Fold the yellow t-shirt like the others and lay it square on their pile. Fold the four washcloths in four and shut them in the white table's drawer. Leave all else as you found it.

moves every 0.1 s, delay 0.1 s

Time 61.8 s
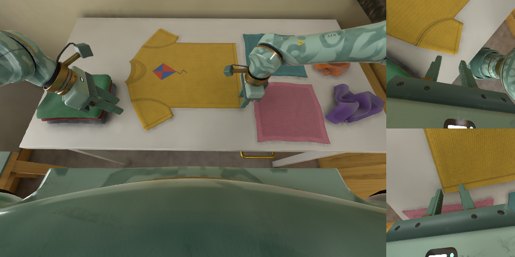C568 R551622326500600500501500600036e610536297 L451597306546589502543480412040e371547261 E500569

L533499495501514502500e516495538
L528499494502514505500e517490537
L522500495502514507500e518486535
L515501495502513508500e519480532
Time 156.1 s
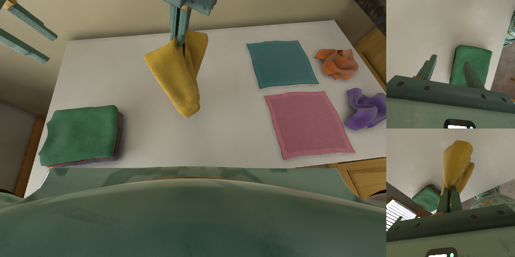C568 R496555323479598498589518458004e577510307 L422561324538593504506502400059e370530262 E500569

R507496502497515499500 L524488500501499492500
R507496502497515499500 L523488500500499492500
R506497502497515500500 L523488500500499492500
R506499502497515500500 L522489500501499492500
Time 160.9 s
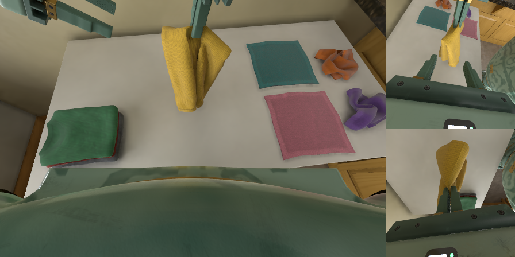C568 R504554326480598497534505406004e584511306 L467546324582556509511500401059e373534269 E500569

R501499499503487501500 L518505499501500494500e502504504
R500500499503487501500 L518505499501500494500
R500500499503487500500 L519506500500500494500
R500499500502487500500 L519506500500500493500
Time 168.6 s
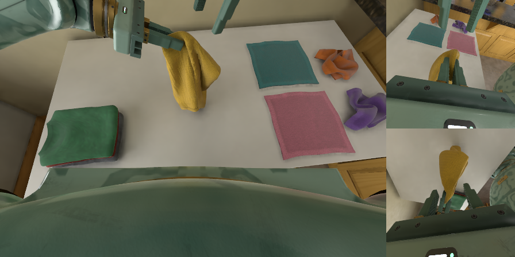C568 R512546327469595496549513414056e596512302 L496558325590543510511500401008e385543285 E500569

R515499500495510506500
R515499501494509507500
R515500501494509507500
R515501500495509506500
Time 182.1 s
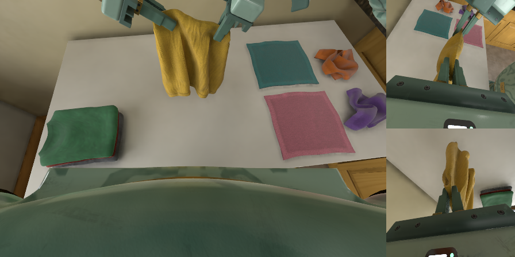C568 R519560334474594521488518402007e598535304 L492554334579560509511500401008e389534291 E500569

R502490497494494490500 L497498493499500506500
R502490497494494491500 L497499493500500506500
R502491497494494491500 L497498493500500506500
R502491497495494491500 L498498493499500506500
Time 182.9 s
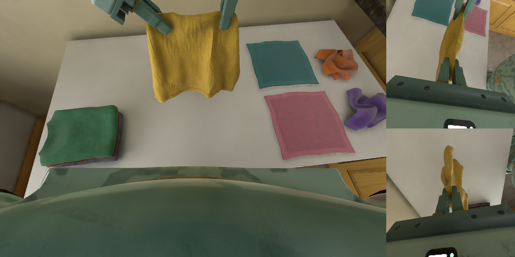C568 R520552332498600501509502400007e587517307 L489553329568573508511500401008e390526291 E500569

R501497499499498498500
R501499499 L500499499500500501500
hold
hold
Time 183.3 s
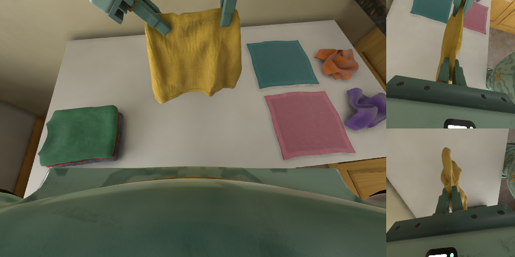C568 R520551331500600500511500401007e586515307 L489552328566574507511500401008e390524291 E500569

hold
hold
hold
hold
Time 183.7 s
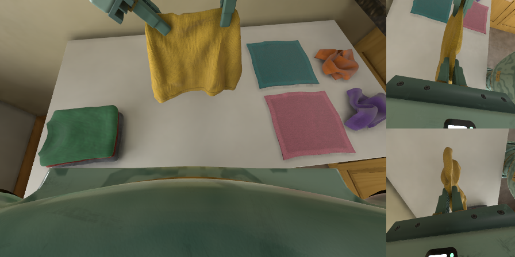C568 R520551332500600500511500401007e586515307 L489552328566574507511500401008e390524291 E500569

hold
hold
hold
hold
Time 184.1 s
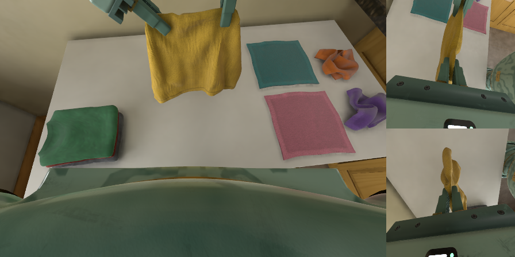C568 R520551332500600500511500401007e586515307 L489552328566574507511500401008e390524291 E500569

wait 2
R502500502500497499500 L503499498500497500500
R505500505500494499500 L507499497499493500500
R509499507500490499500 L512499495499490500500
R511499509500488498500 L515500495500488500500
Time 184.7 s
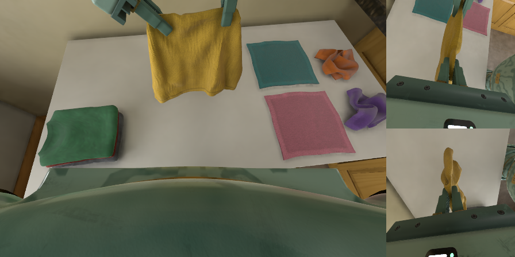C568 R522551333500600500517500401007e587514306 L491552327566575511518499402008e391522292 E500569

R512500510500487498500 L517500494500487500500
R511500509500487498500 L517499495499486500500
R511500509501487498500 L517499495499487500500
R511500509501487498500 L516500495500487500500
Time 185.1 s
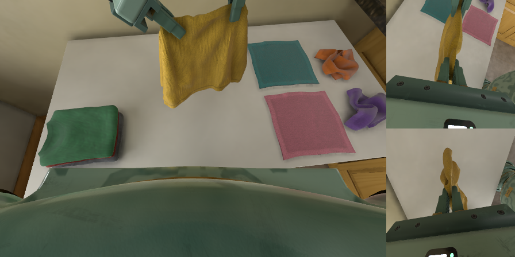C568 R526552337503600501536499407007e588512305 L498552325562575523536498407008e396517294 E500569

R511500508500487498500 L517500495500486500500
R511500508500487498500 L518500496499486500500
R511500508501487498500 L518500496499487500500
R510501507501486498500 L517500496499487500500
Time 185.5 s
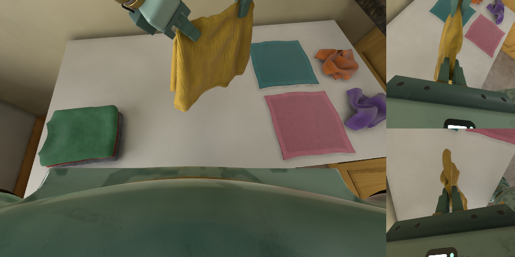C568 R531552341506600502553499415007e589510304 L505553324556575534554497416008e405510298 E500569

R510500507500487498500 L518500496499486500500
R510500507500487497500 L518500496499486500500
R510501506501487497500 L519500497499487499500
R510501505501487498500 L519501497498487499500
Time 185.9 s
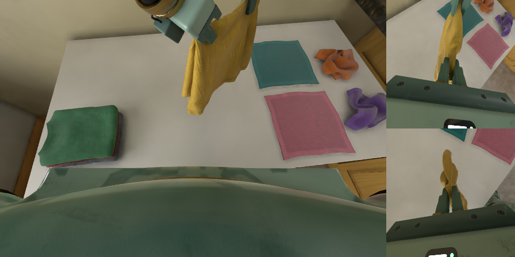C568 R535552344509600504569497428007e591508303 L513553323549576543569497428008e417503301 E500569

R509501505500487498500 L519501497497487499500
R509501505500487498500 L520502497497487499500
R509502506501487497500 L520503497497487499500
R509502505501487497500 L521503497497487499500
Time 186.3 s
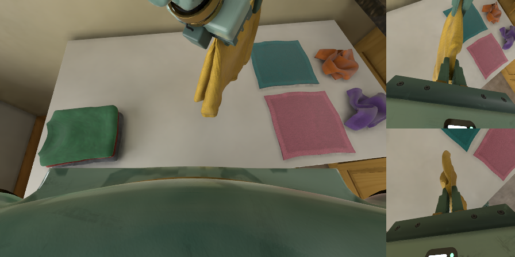C568 R539553347511599506582495442007e592508302 L521554322541577549582493443008e432497303 E500569

R509503505501487497500 L521503497497488499500
R509504505501486498500 L521503497497488499500
R508504505500486498500 L522504498497487499500
R508504504500487497500 L523504498497487499500
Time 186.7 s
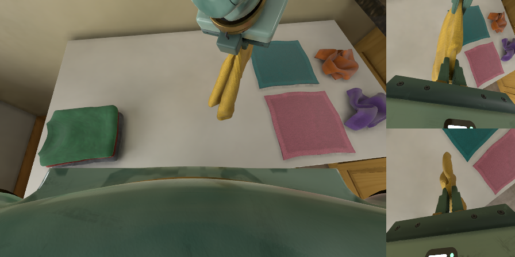C568 R543555349513599510591492460007e594507301 L530556322532579552591490459008e447493301 E500569

R509504504501487497500 L522505497497487499500
R509504503501487498500 L522505497497487499500
R509505503501487498500 L522505498497488499500
R509506502500487497500 L522505499497488499500
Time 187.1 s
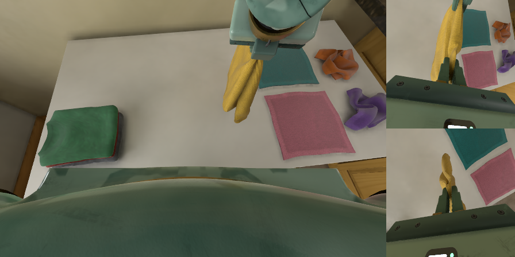C568 R547557351515598513597489478007e597508300 L540558321523581554597487479008e462492298 E500569

R509506502500487497500 L522507499496487499500
R509506501499487498500 L523507498496487499500
R509508500499487498500 L523508498496488498500
R509509499499488498500 L523509498497489497500
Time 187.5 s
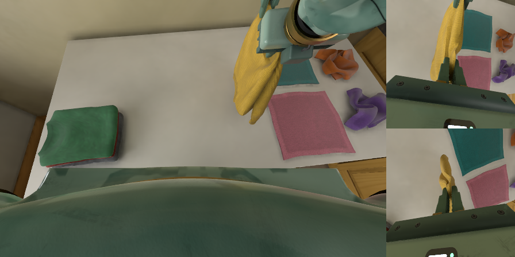C568 R551560352515598515599485497007e600509299 L550561321514584553599485498008e476495294 E500569

R507507500499490498500 L519508499497491498500e520524502
R505505500499493499500 L513504500498493498500e510532511
L505502501499496499500e502524510
hold
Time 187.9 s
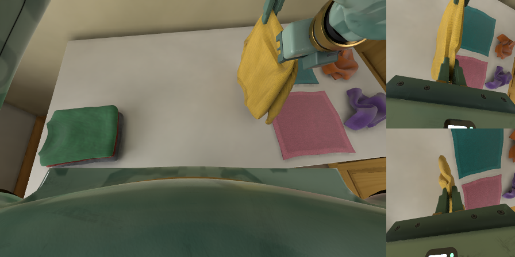C568 R554564352515598516598483510007e602510298 L557564322509585551598483511008e482505296 E500569

R500498499
hold
hold
hold
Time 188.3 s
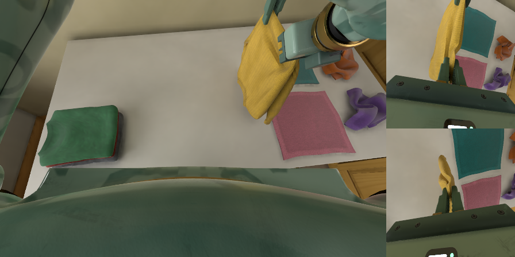C568 R554563352515598516598483510007e602510298 L557564322509585551598483511008e482505296 E500569

R499500500500499499500
L500499499
R500499499500500500500
hold
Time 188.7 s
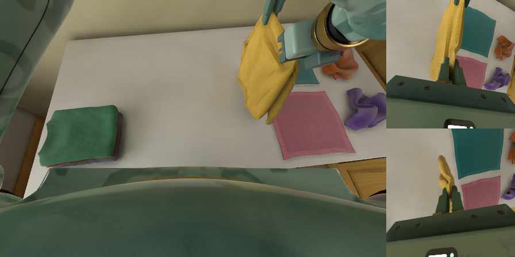C568 R554563352516597516598482511007e601510298 L557564322509585551598483511008e482505296 E500569

hold
hold
hold
hold
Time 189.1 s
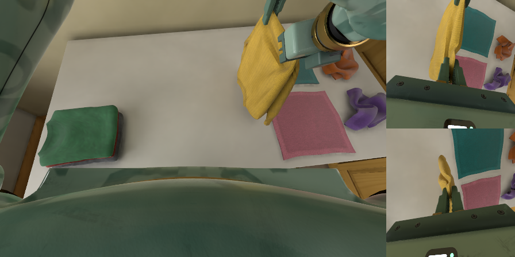C568 R554563352516597516598482511007e602510298 L557564322509585551598483511008e482505296 E500569

hold
hold
hold
hold
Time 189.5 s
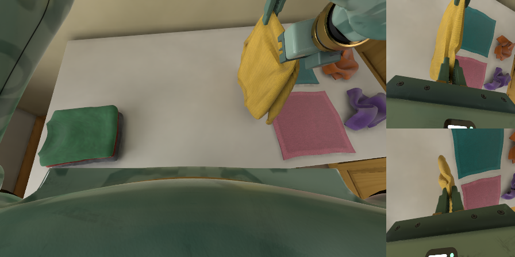C568 R554563352516597516598482511007e602510298 L557564322509585551598483511008e482505296 E500569

hold
hold
hold
hold
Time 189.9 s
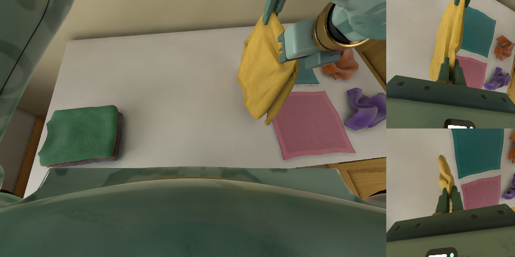C568 R554563352516597516598482511007e602510298 L557564322509585551598483511008e482505296 E500569

hold
hold
hold
R472514497500499498500 L473513496500500498500
R444530494500499496500 L445529493500500495500
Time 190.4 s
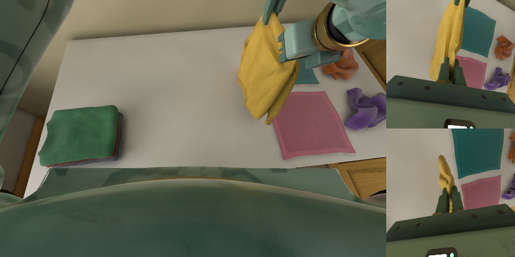C568 R553564352516597516598482511007e598510300 L556564321510585552598482511008e478504298 E500569

R430543492501499495500 L431542493500500494500
R434549492501500495500 L434549493500500495500
R444553491501500495500 L444553492501500495500e454527519
R449554492501500494500 L450554493501499494500
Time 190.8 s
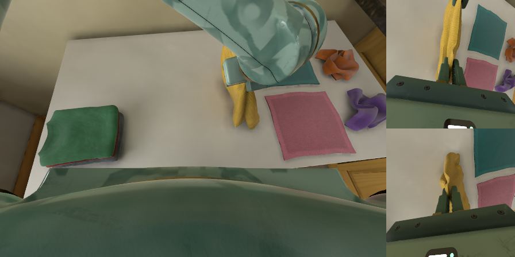C568 R526583349523596516596475511007e574521310 L529584318516584552596475510008e456510308 E500569

R454552494501499494500 L455552494500499494500e459544514
R460549495501499495500 L460548495500500495500e453562510
R468545495502500496500 L467544497500500495500e448574502
R472541496502500496500 L472540498501499495500e449573492
